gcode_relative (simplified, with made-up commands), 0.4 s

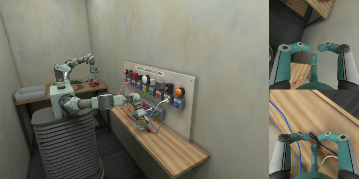R 507 -549 25, 7 -58 -81, -8 81 -59, 22, tips 0 -20 133, 17 10 133, -16 10 133. L 438 477 284, 29 51 -81, 40 70 59, 23, tips 0 19 133, 16 -10 132, -17 -10 133. Base. Camera -4 -1348 640, 45 84 -31, 88 -48 -4

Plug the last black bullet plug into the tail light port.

T1 G91 G1 X5.0 Y-3.5 Z-4.4 A0.1 B0.0 C3.2 S22.7
T2 G91 G1 X0.0 Y0.0 Z0.0 A0.0 B0.0 C0.0 S22.8
